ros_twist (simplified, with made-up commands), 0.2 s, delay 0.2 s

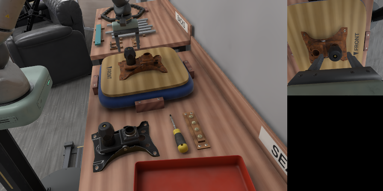R 504 234 192, 0 0 -100, -100 1 0, 78. Base. Camera 492 -770 624, 4 81 -58, 99 -13 -11

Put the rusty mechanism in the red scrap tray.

twist: {linear: {x: 0.001, y: 0.002, z: -0.051}, angular: {x: 0.00, y: 0.00, z: 0.00}}
gripper: {position: 0.078}
cmd_vel: {linear: {x: 0.000, y: 0.000}, angular: {z: 0.00}}
